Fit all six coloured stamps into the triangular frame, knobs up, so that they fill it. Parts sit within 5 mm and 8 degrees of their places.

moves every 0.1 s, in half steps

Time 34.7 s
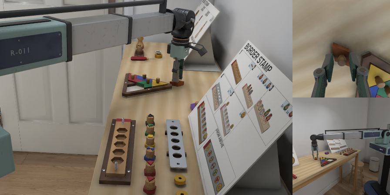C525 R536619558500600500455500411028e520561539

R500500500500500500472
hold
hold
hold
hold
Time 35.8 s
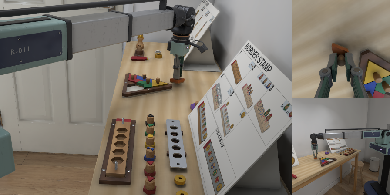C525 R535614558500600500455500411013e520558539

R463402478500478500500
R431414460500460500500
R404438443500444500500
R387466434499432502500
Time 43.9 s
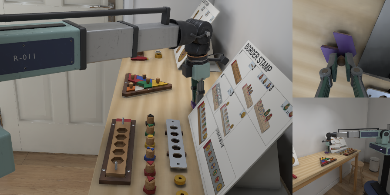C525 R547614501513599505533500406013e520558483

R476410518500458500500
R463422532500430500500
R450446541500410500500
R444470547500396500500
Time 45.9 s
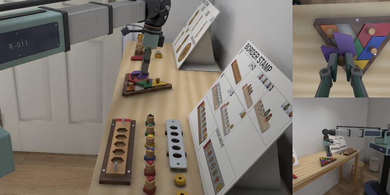C525 R502605539486599499494500600013e495548518

R469556526500444500500
R486544512
hold
R497508501
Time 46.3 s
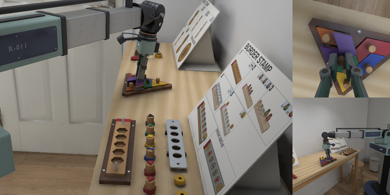C525 R499611541487599496476500597013e492554523

hold
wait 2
R500502500
R500506500
R501510498
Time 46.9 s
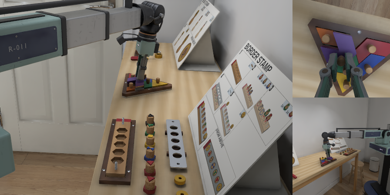C525 R499611541487599496476500597013e492555523

R501512498
R500514500
R500514500
R500514500
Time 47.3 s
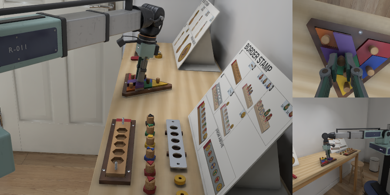C525 R499614541487599496476500597013e492557522

R500514500
R500516500
R500516500
R500512500
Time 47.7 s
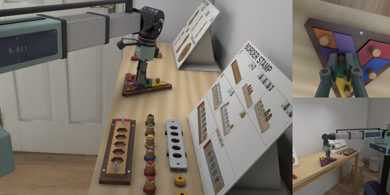C525 R499616541487599496476500597013e492559522

hold
hold
R500502500500500500514
hold
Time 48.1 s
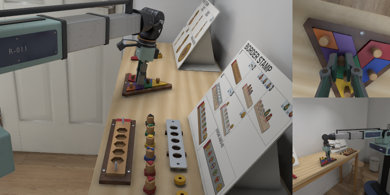C525 R499617541487599497476500597016e492559522

hold
hold
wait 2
R501478496
R505452489
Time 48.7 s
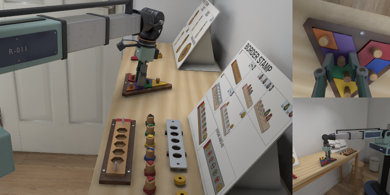C525 R499617541487599497476500597028e492559522

R516420467
R526398443
R536388425
R538388418
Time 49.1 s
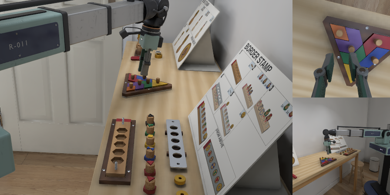C525 R502602534487599497476500597028e495547516

R535402427
R528422444
R516452467
R509476484
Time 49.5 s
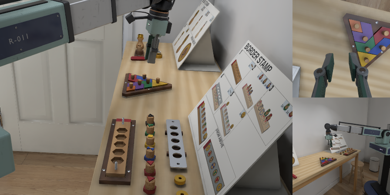C525 R507588524487599497476500597028e498535507

hold
hold
hold
hold
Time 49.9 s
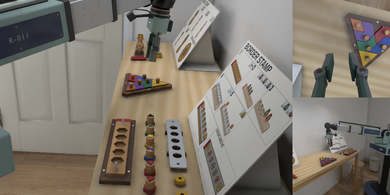C525 R507587523487599497476500597028e499534506

hold
hold
hold
hold
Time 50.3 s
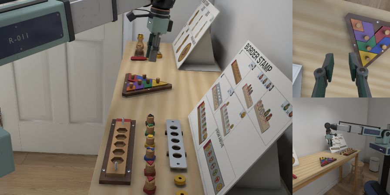C525 R507587523487599497476500597028e499534506

hold
hold
hold
hold
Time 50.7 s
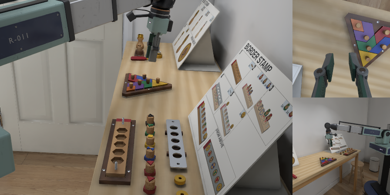C525 R507587523487599497476500597028e499534506

done
